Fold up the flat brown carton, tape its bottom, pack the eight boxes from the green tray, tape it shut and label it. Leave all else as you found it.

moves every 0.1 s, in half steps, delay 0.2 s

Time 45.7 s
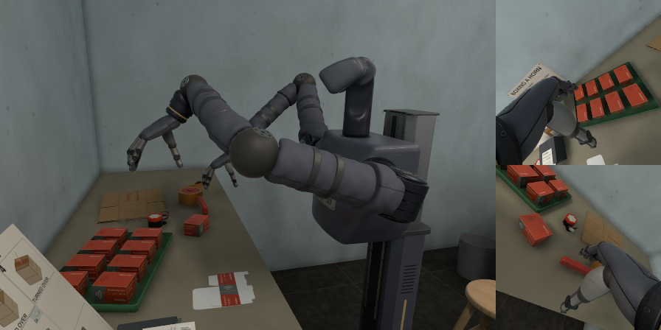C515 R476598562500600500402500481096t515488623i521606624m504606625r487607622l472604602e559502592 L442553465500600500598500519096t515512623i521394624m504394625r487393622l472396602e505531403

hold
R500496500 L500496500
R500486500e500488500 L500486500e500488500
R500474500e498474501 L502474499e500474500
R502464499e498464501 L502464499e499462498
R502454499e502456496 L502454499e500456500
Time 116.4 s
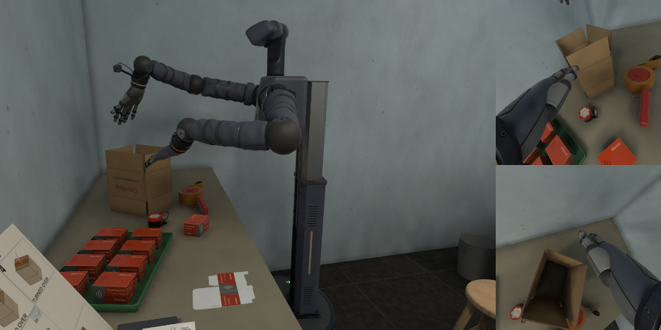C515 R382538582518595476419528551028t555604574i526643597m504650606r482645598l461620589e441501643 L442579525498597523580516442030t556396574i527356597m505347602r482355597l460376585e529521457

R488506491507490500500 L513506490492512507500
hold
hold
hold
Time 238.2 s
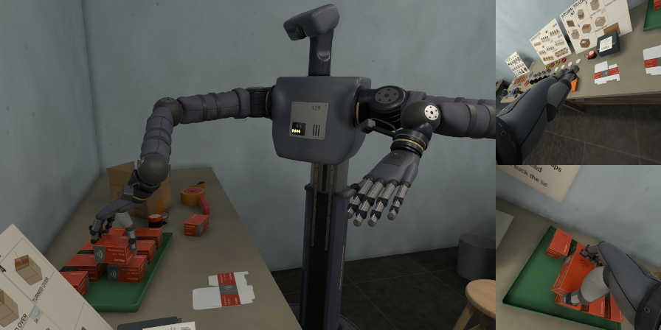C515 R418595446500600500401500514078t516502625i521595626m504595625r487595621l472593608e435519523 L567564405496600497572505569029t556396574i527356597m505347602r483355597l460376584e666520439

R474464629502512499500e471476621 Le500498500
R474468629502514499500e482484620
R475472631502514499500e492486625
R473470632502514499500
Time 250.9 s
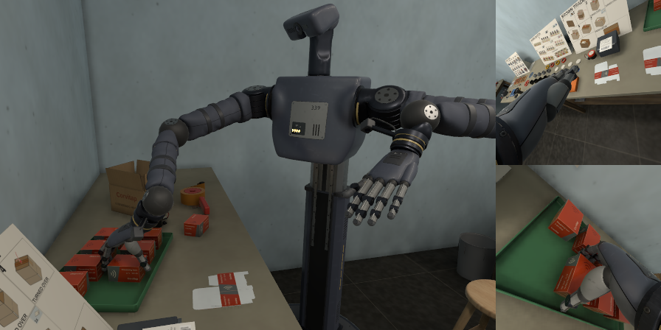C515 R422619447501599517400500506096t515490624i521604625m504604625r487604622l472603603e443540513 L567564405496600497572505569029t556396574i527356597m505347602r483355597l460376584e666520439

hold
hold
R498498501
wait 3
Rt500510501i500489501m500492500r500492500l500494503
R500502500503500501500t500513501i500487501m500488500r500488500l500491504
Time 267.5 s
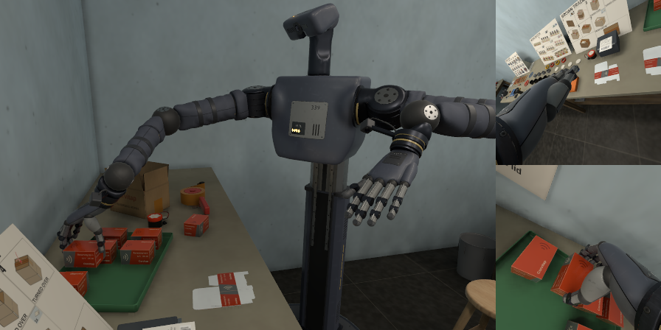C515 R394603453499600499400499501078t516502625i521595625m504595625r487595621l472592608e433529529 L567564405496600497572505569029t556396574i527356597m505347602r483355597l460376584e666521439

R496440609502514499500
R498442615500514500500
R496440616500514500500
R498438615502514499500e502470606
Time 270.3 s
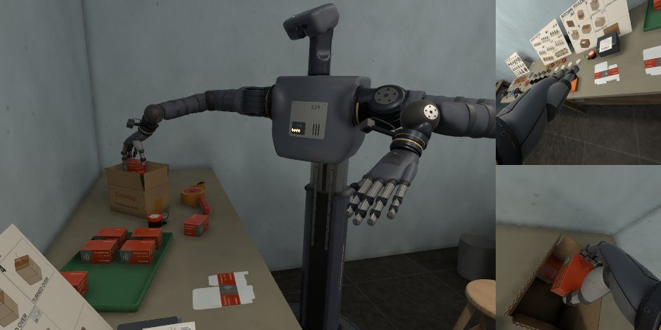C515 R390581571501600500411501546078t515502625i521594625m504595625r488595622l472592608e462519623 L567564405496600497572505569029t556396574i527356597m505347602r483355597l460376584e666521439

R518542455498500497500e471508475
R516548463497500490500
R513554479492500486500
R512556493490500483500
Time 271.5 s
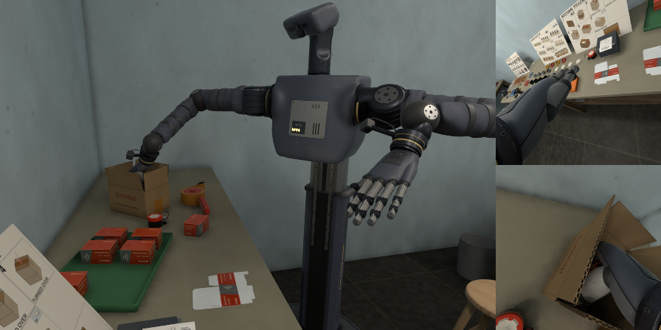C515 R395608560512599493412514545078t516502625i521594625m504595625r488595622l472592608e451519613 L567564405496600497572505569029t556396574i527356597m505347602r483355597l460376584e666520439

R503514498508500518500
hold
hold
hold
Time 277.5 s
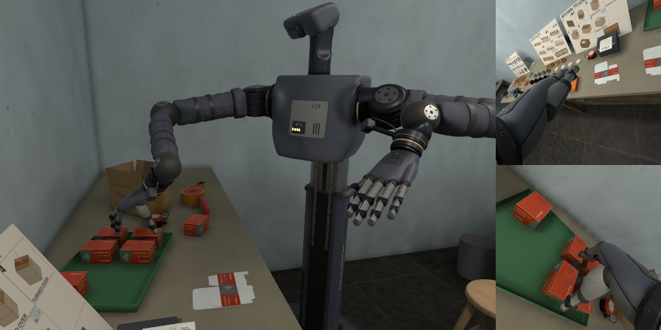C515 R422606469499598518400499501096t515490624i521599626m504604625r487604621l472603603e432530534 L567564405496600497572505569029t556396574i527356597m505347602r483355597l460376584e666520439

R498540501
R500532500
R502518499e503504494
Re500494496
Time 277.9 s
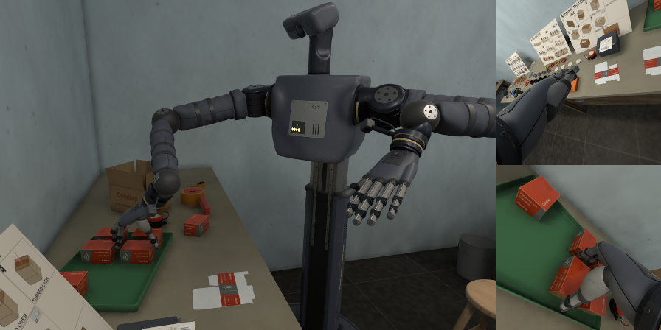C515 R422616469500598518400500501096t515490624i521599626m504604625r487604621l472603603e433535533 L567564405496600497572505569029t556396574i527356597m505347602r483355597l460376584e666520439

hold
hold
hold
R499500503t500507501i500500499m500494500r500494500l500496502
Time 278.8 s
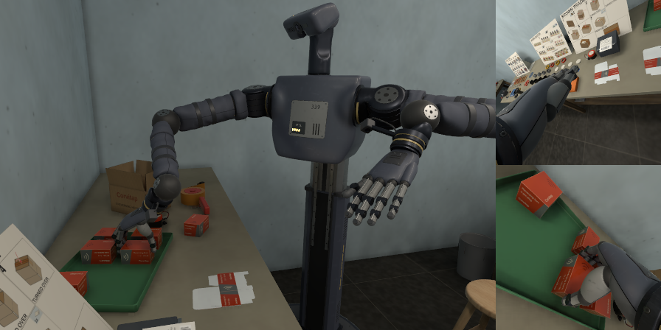C515 R422617469500598518400500501081t516498624i520594626m504594625r487594621l473595607e433534532 L567564405496600497572505569029t556396574i527356597m505347602r483355597l460376584e666520439

R500470500t500518502i500493502r501499500
R498442504500502500500t500516500i500491502m500495500r501495501l500499501
R488426512500504500500t500515500
R475422524500506500500i500491502m500495500
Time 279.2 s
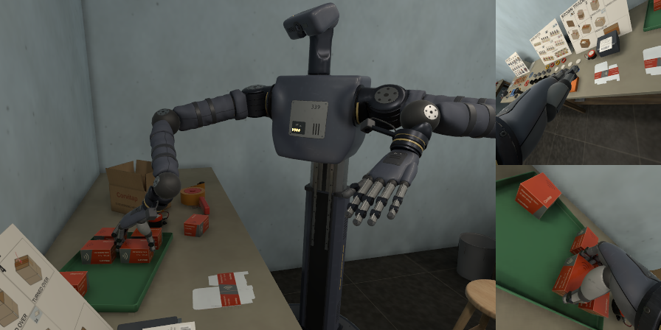C515 R422615469500598517400500501081t515502626i521599626m504597626r487597621l472597606e433533533 L567564405496600497572505569029t556396574i527356597m505347602r483355597l460376584e666520439

R452426549499510498500t500516500m500495500e483456554
R432432570502516499500r500497500l500501500
R423436582502520499500
R424436588500522500500
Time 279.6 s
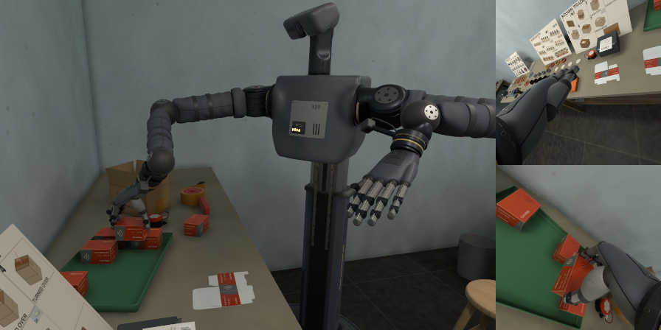C515 R414596477501599517400500508080t515501625i521598627m504596626r488596622l472595607e428523546 L567564405496600497572505569029t556396574i527356597m505347602r483355597l460376584e666520439

R432432593500524500500
R438430596500524500500
R447430600500524500500
R458434606502524499500
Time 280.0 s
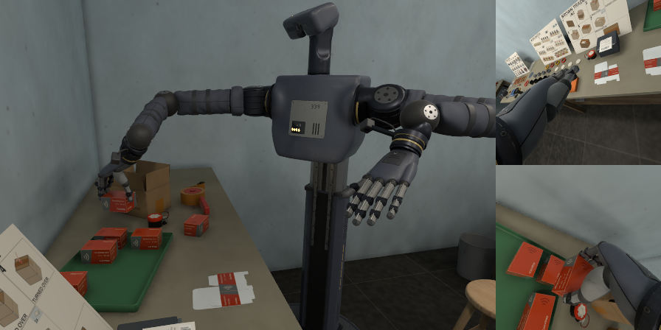C515 R398582497505599516403500525080t515502625i521598627m504596626r487596622l472595607e428518565 L567564405496600497572505569029t556396574i527356597m505347602r483355597l460376584e666520439

R479448614503520501500
R500464623501514502500
R506482629500510500500
R502494633
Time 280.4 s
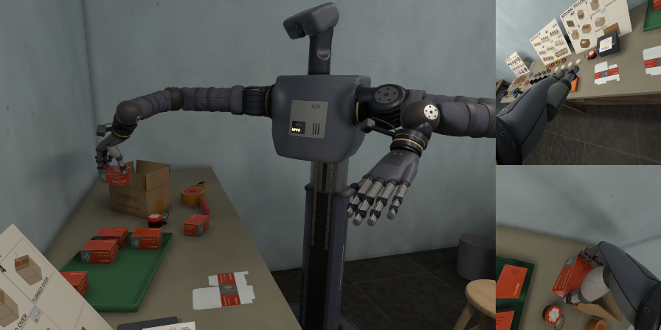C515 R391569522507598516408500540080t515502625i521598627m504596626r487596622l472595607e433516585 L567564405496600497572505569029t556396574i527356597m505347602r483355597l460376584e666520439

R493500634502504499500
R484504632502504499500e565514592 Le498500501
R481504629500504500500
R482504620500504500500
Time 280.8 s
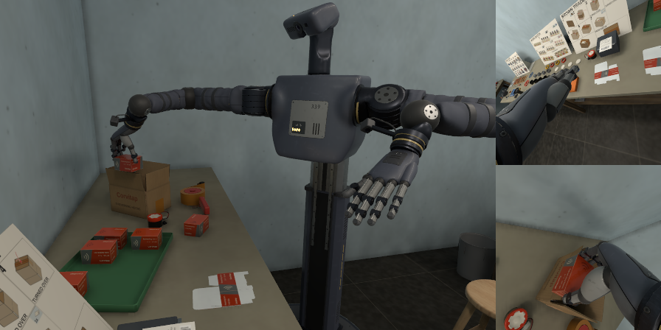C515 R391568551508598516410500544080t515502625i521598627m504596626r487596622l472595607e446518608 L567564405496600497572505569029t556396574i527356597m505347602r483355597l460376584e666520439

R489502576
R496500525
hold
hold
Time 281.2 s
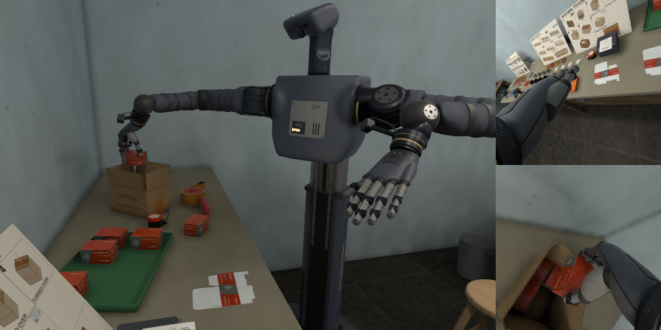C515 R388569572509598515411501546080t515502625i521598627m504596626r487596622l472596607e455519617 L567564405496600496572505569029t556396574i527356597m505347602r483355597l460376584e666520439

hold
hold
R504528500
R508556498500498500500
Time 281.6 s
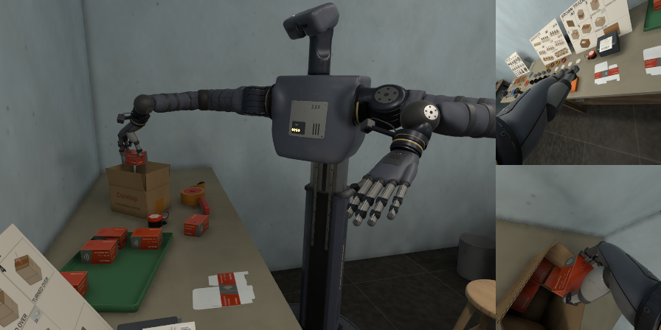C515 R387569572508598516411500546080t515502625i521598627m504596626r487596622l472596607e455519617 L567564405496600497572505569029t556396574i527356597m505347602r483355597l460376584e666520439

R516562500
R526556505
R539548512e523506519
R549542516
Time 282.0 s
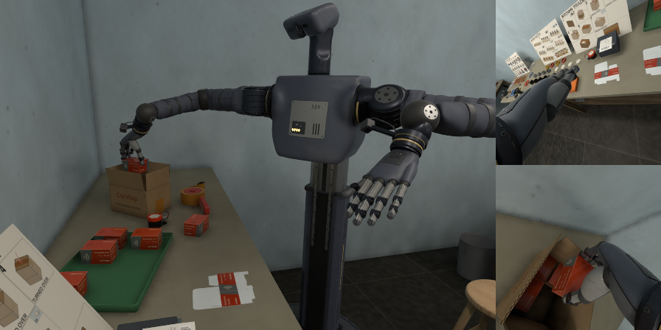C515 R390580572508598516411500545080t515502625i521598627m504596626r487596622l472596607e456518618 L567564405496600497572505569029t556396574i527356597m505347602r483355597l460376584e666520439

R544544511498500497500
R535550508494498490500
R523554500491500484500
R514554496492500482500
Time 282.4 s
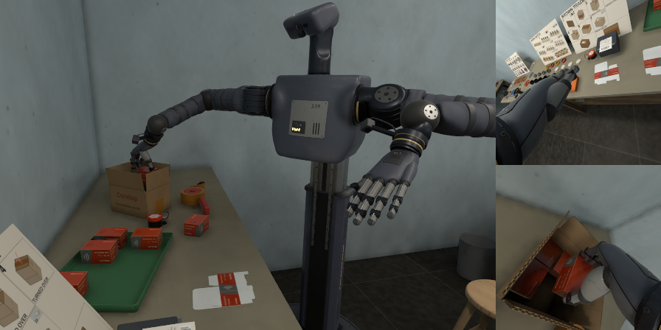C515 R400590574510598515411502545080t515502625i521598627m504596626r487596622l472596607e460519621 L567564405496600497572505569029t556396574i527356597m505347602r483355597l460376584e666520439

R507548496494500485500
R503540498495500491500
R502532499
R502528499500500500500
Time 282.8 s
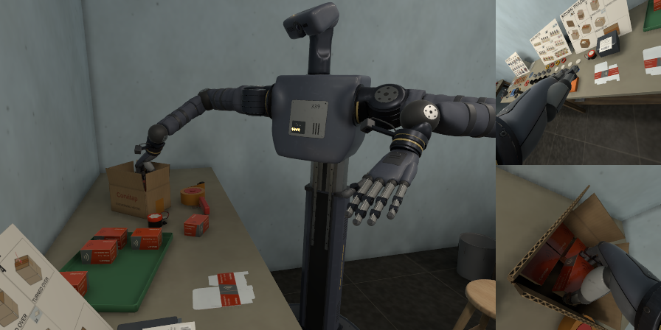C515 R403602574521597509412515544080t515502625i521598627m504596626r487596622l472596607e457518619 L567564405496600497572505569029t556396574i527356597m505347602r483355597l460376584e666520439

R502526499502500503500t499517500m501496500r500496500
R502524499504500507500e489504490
R502524499507500517500e488506488
R503522498511500523500
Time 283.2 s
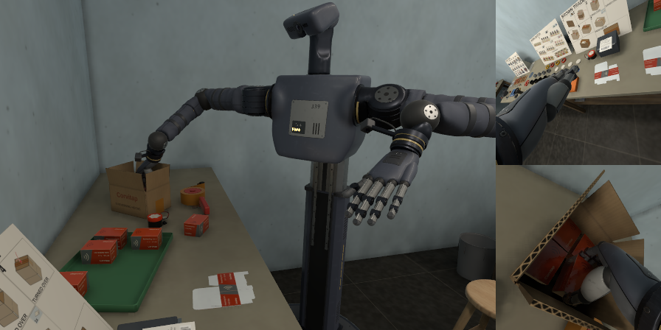C515 R403608573520597510412514544080t515502625i521598627m504596626r487595622l472596607e455519617 L567564405496600497572505569029t556396574i527356597m505347602r483355597l460376584e666520439

R503512498508500518500
R502504499
hold
hold
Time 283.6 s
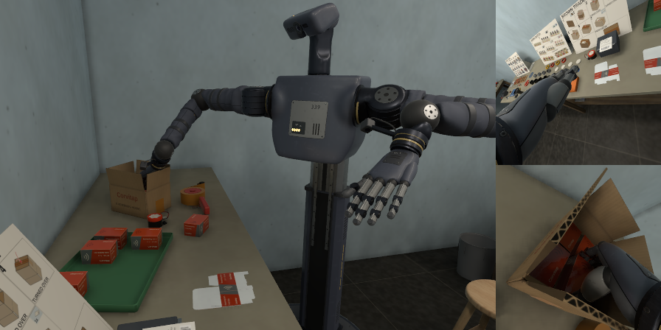C515 R403611573508599515411500545080t515501625i521598627m505595626r487595621l472596607e453519615 L567564405496600497572505569029t556396574i527356597m505347602r483355597l460376584e666520439

R498500501500500500500
hold
R500500500
hold
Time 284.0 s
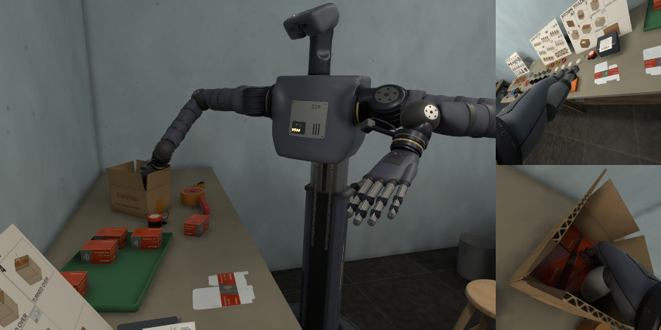C515 R403611573509599514411502545080t515501625i521598627m505595626r487595621l472596607e453519615 L567564405496600497572505569029t556396574i527356597m505347602r483355597l460376584e666520439

R500500500500500500500
hold
hold
hold
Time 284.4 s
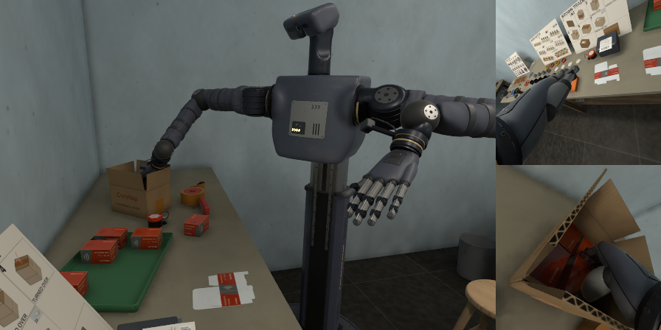C515 R403611573509599514411502545080t515501625i521598627m505595626r487595621l472596607e453519615 L567564405496600497572505569029t556396574i527356597m505347602r483355597l460376584e666520439

Rt500516501i500493501
Rt500508501i500497501m500498500r500498500
Rt500499500i500501500m500501500r500501500
Rl500501500
hold
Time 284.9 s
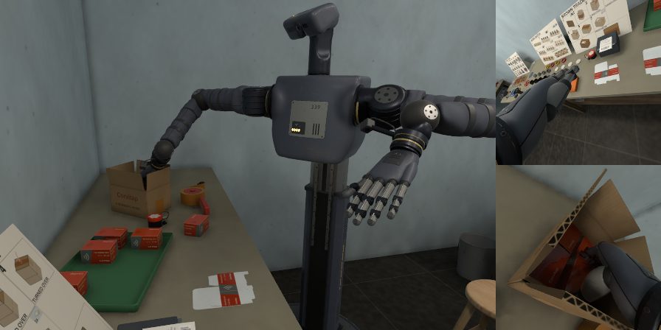C515 R403611573509599514411502545081t515501625i521598627m505596626r487596621l472596607e453519615 L567564405496600497572505569029t556396574i527356597m505347602r483355597l460376584e666520439

hold
hold
R499480503504500502500t500497500i500501500m500505500r500505500l500505498
R496460505t500496500m500506500
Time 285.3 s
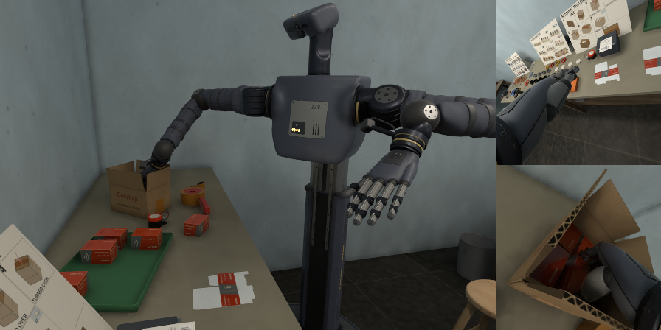C515 R403611573509599514411502545084t515499625i521599626m505597626r487597621l472595607e453519615 L567564405496600497572505569029t556396574i527356597m505347602r483355597l460376584e666520439

R491444508t500494500i500502500m500506500r500506500l500505498
R483436510t500495499i500504499r500504500l500503498
R475434512l500502499
R470432513t500498499e517502513
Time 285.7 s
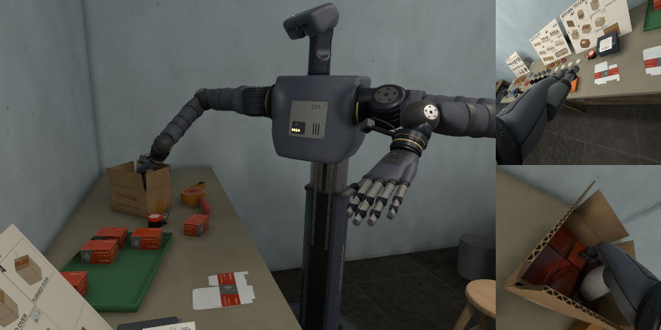C515 R401602574508599515411500545094t515493625i521600626m505603626r487603622l472600604e457518619 L567564405496600497572505569029t556396574i527356597m505347602r483355597l460376584e666520439

R468426505m499500500l499503498e509506507
R466422494e500506500
R465422479t500499500e482506485
R466424457i500501500
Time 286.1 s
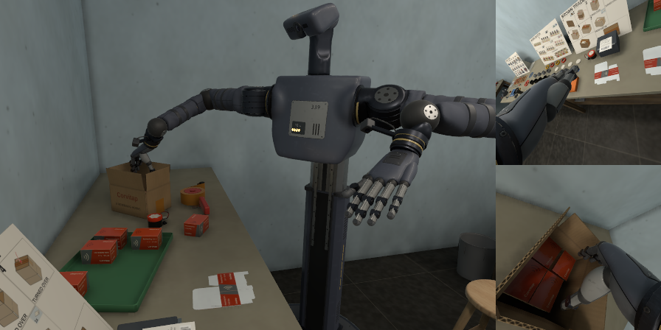C515 R395586576508599515411500545096t515491624i521603625m504604626r487604622l472601604e460519621 L567564405496600497572505569029t556396574i527356597m505347602r483355597l460376584e666520439

R482446418495496503500
R502468381488490507500
R511476364483488507500
R512480361483486507500
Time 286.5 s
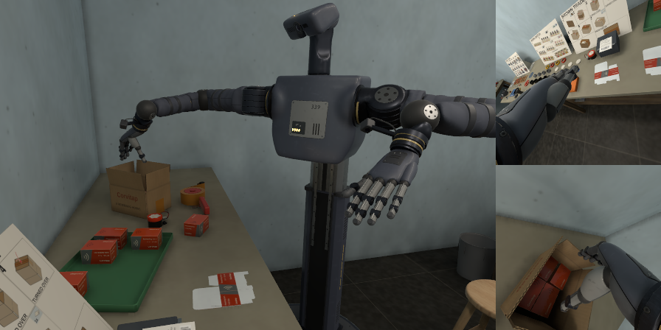C515 R389573566507599513410501544096t515490624i521603625m504604626r487604622l473599605e454519616 L567564405496600497572505569029t556396574i527356597m505347602r483355597l460376584e666520439

R510488362487480505500
R509504365490476503500
R506532371494474501500
R504560377497476499500
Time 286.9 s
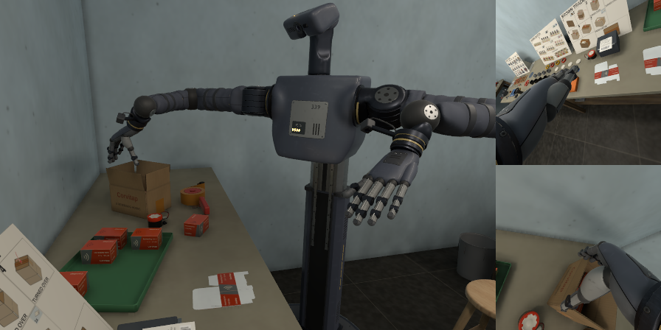C515 R391569531501600502405500530096t515490624i521602625m504604626r487604622l473599605e439517598 L567564405496600496572505569029t556396574i527356597m505347602r483355597l460376584e666520439

R505576381498478501500e460504403
R505582386498480501500e466506399
R505580386498480501500
R504576384498482501500
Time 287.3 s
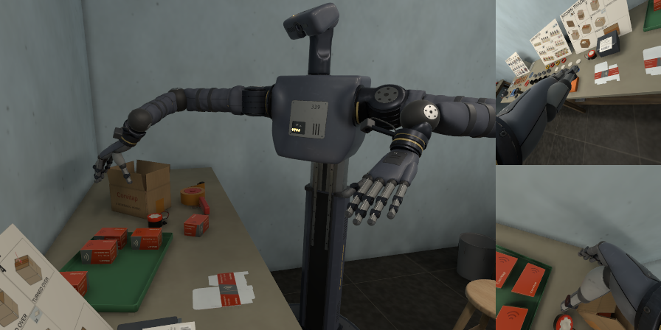C515 R393582504500600501401500513096t515490624i521602625m504604626r487604622l473599605e430517576 L567564405496600496572505569029t556396574i527356597m505347602r483355597l460376584e666520439

R505574381500482500500
R503566387500484500500
R503540429498490501500
hold
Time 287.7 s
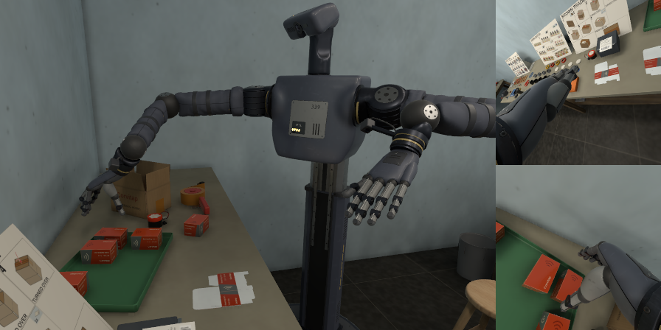C515 R394599478501600501400501499096t515490624i521602625m504604626r487604622l473599605e428524551 L567564405496600496572505569029t556396574i527356597m505347602r483355597l460376584e666520439

hold
hold
hold
hold
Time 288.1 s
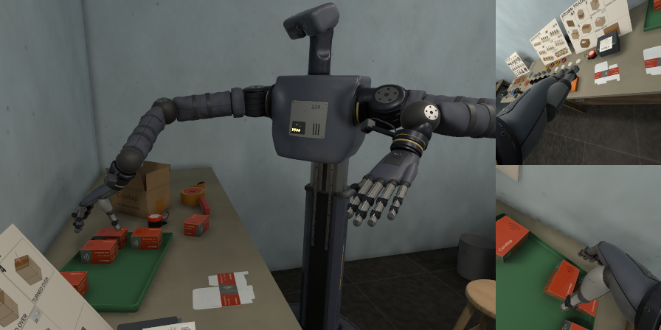C515 R394602472501600500400501496096t515490624i521602625m504604626r487604622l473599605e428525549 L567564405496600496572505569029t556396574i527356597m505347602r483355597l460376584e666520439

R499502498
R497502499
hold
hold
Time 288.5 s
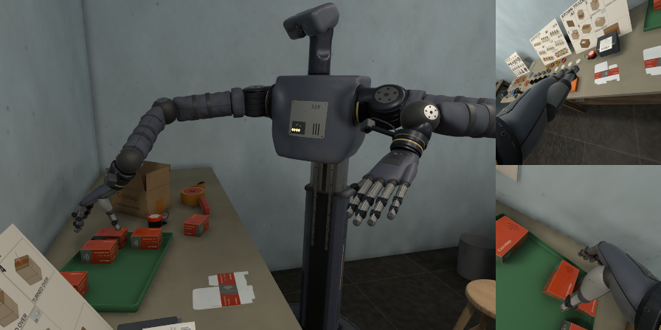C515 R394602472500600500400500496096t515490624i521602625m504604626r487604622l473599605e428525549 L567564405496600497572505569029t556396574i527356597m505347602r483355597l460376584e666520439

hold
R502528499501500502500e502506487
R502554499e504516479
R502558499
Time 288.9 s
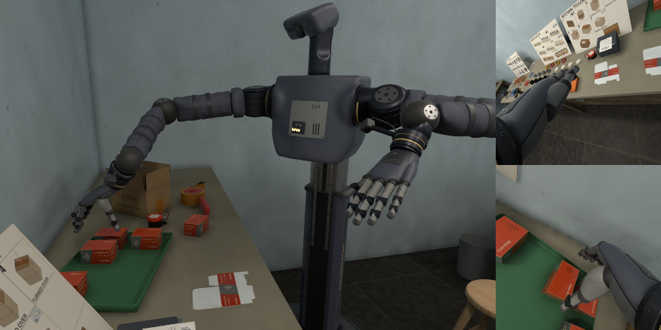C515 R394602472500600500400500496096t515490624i521602625m504604626r487604622l473599605e428525549 L567564405496600497572505569029t556396574i527356597m505347602r483355597l460376584e666520439

R500548500
R501540502
R500532500
R500518500
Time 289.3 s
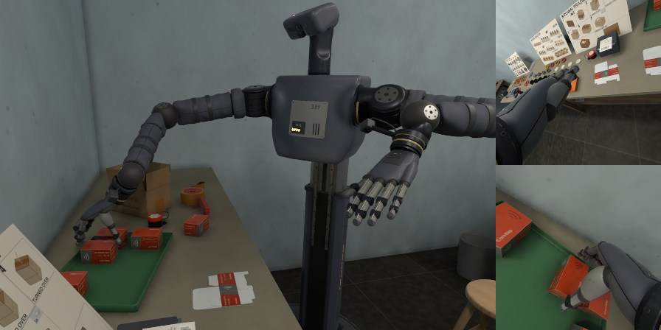C515 R394615472500600500400500496096t515490624i521602625m504604626r487604622l473599605e430531544 L567564405496600497572505569029t556396574i527356597m505347602r483355597l460376584e666520439

hold
hold
R500500500
Rt500506501i500498500m500497500r500496500l500495502
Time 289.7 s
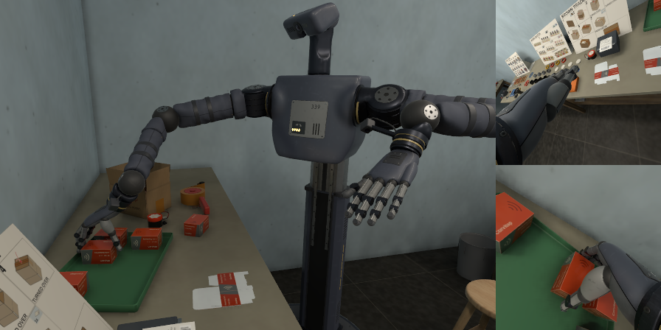C515 R394618472500600500400500496096t515490624i521602625m504604626r487604622l473599605e430532544 L567564405496600497572505569029t556396574i527356597m505347602r483355597l460376584e666520439

R500500500500502500500t500513501i500490500m500489500r500488500
Ri500499500m500489500r500488500l500495502
Rt500499500i500505499m500502500r500498500l499505498
Rt500505502i500502501m500504500r500503500
Rt500514502i500495502m500501500
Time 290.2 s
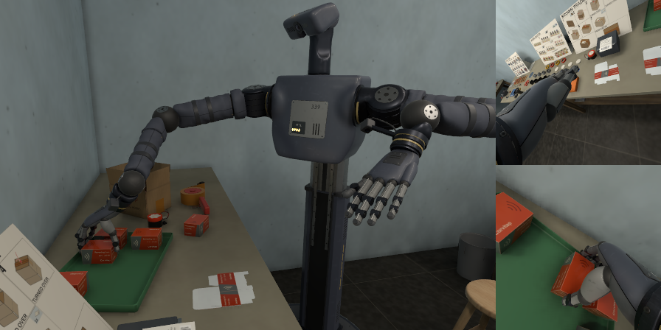C515 R394618472500600500400500497083t515498624i521598626m504595626r487595621l473591609e430532543 L567564405496600497572505569029t556396574i527356597m505347602r483355597l460376584e666520439

R498496501t500522501i500488503m500494500r501497500l500501500
R498470501r501497500
R500440504t501517500i499488502r500496501
R501422518500502500500e490460534
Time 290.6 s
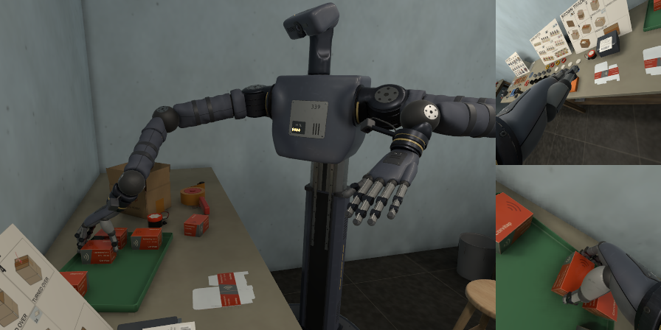C515 R394618472500600500400500497082t515502626i521601626m504597626r487597621l472597606e430532543 L567564405496600497572505569029t556396574i527356597m505347602r483355597l460376584e666520439

R501416537500506500500i499490502e491458552
R496418569500510500500i500493501r500498500e494460580
R496424600499514498500e500466602
R495426614499516498500e508470613
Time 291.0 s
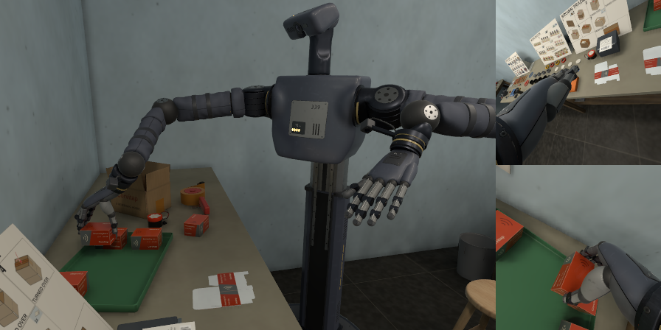C515 R394600478499600500400499500080t516502625i521598626m504596626r487596622l472596606e428522556 L567564405496600497572505569029t556396574i527356597m505347602r483355597l460376584e666520439

R496424616502518499500e516474607
R496422616502518499500
R497422613502520499500
R496426616502522499500
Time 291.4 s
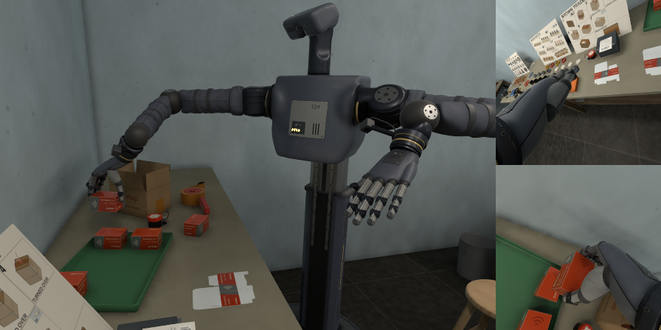C515 R393584502499600500401499513080t516502625i521598626m504596626r487597622l472596606e431517581 L567564405496600497572505569029t556396574i527356597m505347602r483355597l460376584e666520439

R495436621502524499500
R493460631502524499500
R495484637500524500500
R496500639500520500500t499517500i500493502r500497500e573516589
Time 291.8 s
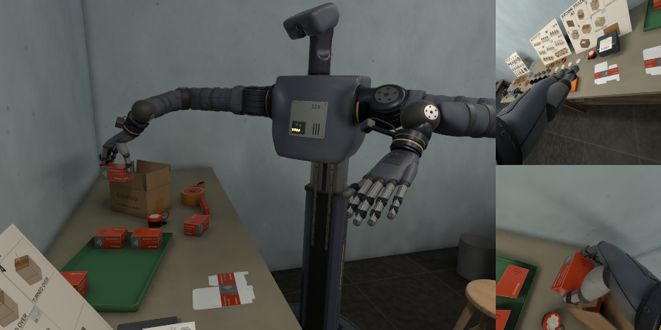C515 R392569529499600500404499529080t516502625i521598626m504596626r487597622l472596606e441517602 L567564405496600497572505569029t556396574i527356597m505347602r483355597l460376584e666520439

R495502637502514499500e576518583
R495504637502512499500e580516574
R495504630500510500500e577512560
R497502578500506500500e548508534
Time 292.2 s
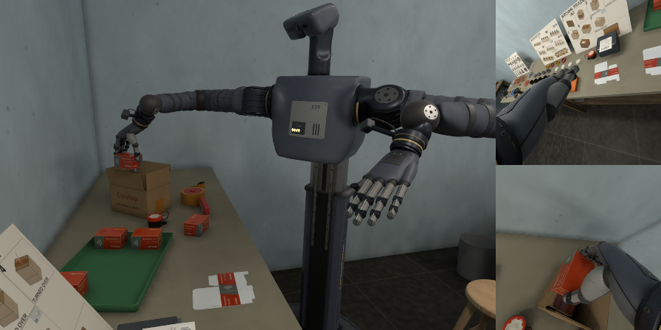C515 R391568559500600500409500542081t515502625i521600626m504596626r487596621l472596606e458520620 L567564405496600497572505569029t556396574i527356597m505347602r483355597l460376584e666521439

R499500526
hold
hold
hold
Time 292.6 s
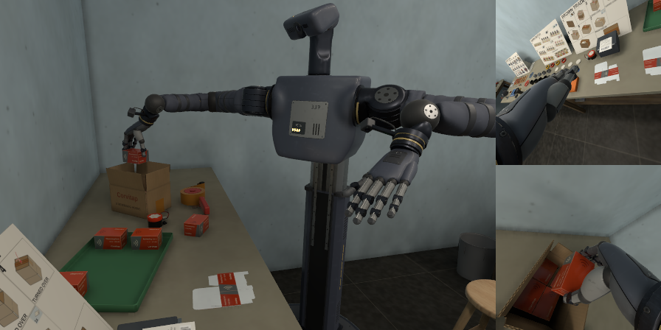C515 R390569574500600500411500545081t515502625i521600626m503596626r487596621l472596606e465521625 L567564405496600496572505569029t556396574i527356597m505347602r483355597l460376584e666520439

hold
hold
R503498501
hold
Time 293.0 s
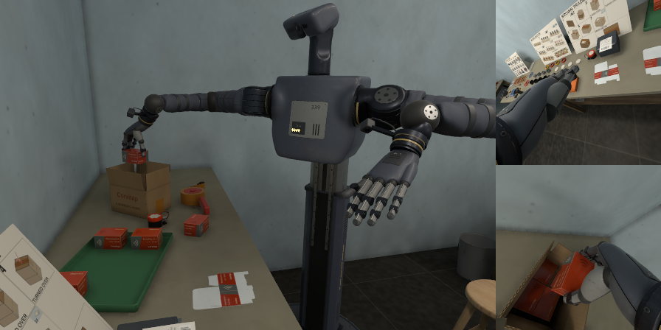C515 R390569574500600500411500545081t515502625i521600626m503596626r487596621l472596606e465521625 L567564405496600497572505569029t556396574i527356597m505347602r483355597l460376584e666520439

hold
hold
R500530500
R499558498500502500500
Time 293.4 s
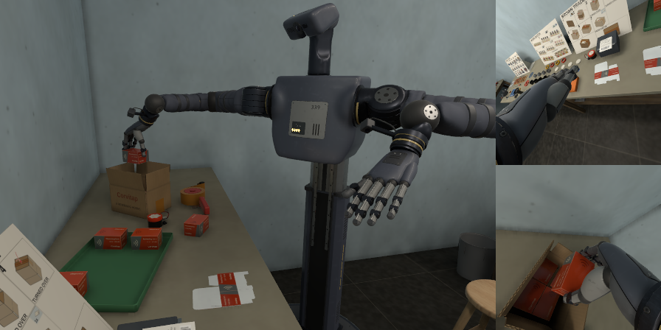C515 R390569573500600500411500545081t515502625i521600626m503596626r487596621l472596606e465521625 L567564405496600497572505569029t556396574i527356597m505347602r483355597l460376584e666520439

R492566491
R484562481
R476556475
R472550472
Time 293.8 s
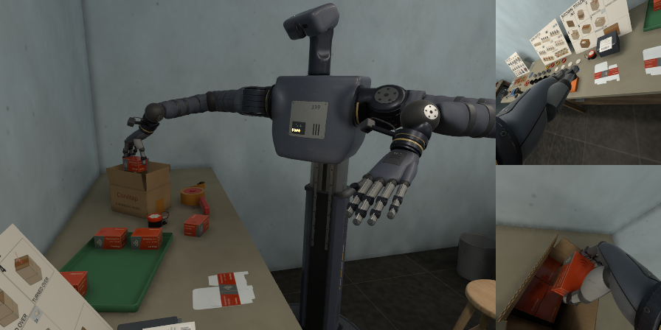C515 R389580572500600500411500546081t515502625i521600626m503596626r487596621l472596606e461520622 L567564405496600497572505569029t556396574i527356597m505347602r483355597l460376584e666520439

R478548478
R487548486
R494542494
R499534498e492506491
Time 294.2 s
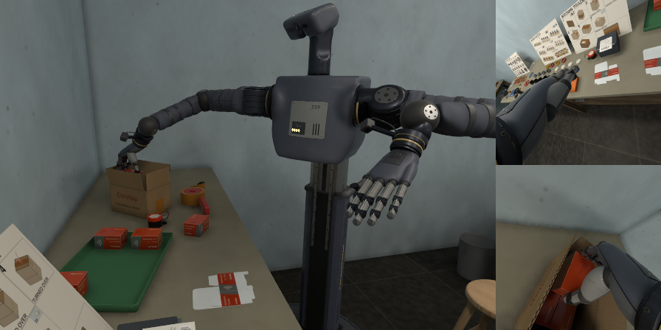C515 R384591567500600500411500546081t515502625i521600626m503596626r487596621l472596606e455520617 L567564405496600497572505569029t556396574i527356597m505347602r483355597l460376584e666520439

R502532499
R499532498
R500534500
R500530500
